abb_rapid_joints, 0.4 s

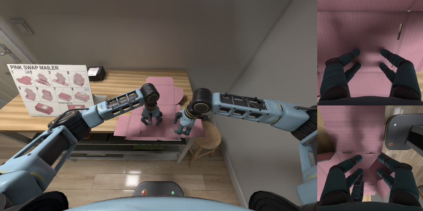R joints 78 51 -90 123 78 -74 -107, 394 -107 62, 7 20 -98, -100 2 -6, 34, tips 18 -25 131, 19 25 131, -19 24 130, -19 -26 131. L joints 61 20 -73 91 62 -96 -26, 458 37 17, 0 0 -100, 2 100 0, 44, tips 19 30 131, 19 -30 131, -19 -30 131, -19 30 131. Torso joints 713. Base. Head 0 50. Camera 128 -1 549, 64 0 -77, 0 -100 0
T_ROB_R: MoveAbsJ [78.1,51.1,-89.8,123.3,78.5,-74.3,-106.6], vmax, fine, tool0;
T_ROB_R: g_MoveTo 33.9;
T_ROB_R: Set_thumb [18.5,-25.1,130.9];
T_ROB_R: Set_index [18.6,25.1,130.9];
T_ROB_R: Set_middle [-18.6,23.8,130.5];
T_ROB_R: Set_ring [-18.6,-25.8,131.2];
T_ROB_L: MoveAbsJ [60.8,19.6,-72.9,90.8,62.3,-96.1,-25.6], vmax, fine, tool0;
T_ROB_L: g_MoveTo 44.0;
T_ROB_L: Set_thumb [18.9,30.4,130.8];
T_ROB_L: Set_index [18.6,-29.8,130.6];
T_ROB_L: Set_middle [-18.6,-30.3,130.8];
T_ROB_L: Set_ring [-18.6,30.5,131.0];
Set_torso [713.0];
Set_base [0.0,0.0,0.0];
Set_head [-0.1,49.9];

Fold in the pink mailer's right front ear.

T_ROB_R: MoveAbsJ [77.1,48.5,-90.4,126.1,75.7,-74.2,-100.9], vmax, fine, tool0;
T_ROB_R: g_MoveTo 34.2;
T_ROB_R: Set_thumb [18.5,-24.4,130.9];
T_ROB_R: Set_index [18.6,25.2,130.8];
T_ROB_R: Set_middle [-18.6,23.9,131.0];
T_ROB_R: Set_ring [-18.6,-25.5,131.2];
T_ROB_L: MoveAbsJ [60.0,19.8,-73.6,90.4,61.8,-95.1,-25.9], vmax, fine, tool0;
T_ROB_L: g_MoveTo 45.9;
T_ROB_L: Set_thumb [18.9,30.4,131.9];
T_ROB_L: Set_index [18.6,-31.0,131.8];
T_ROB_L: Set_middle [-18.6,-31.5,131.8];
T_ROB_L: Set_ring [-18.6,29.7,131.3];
Set_torso [712.1];
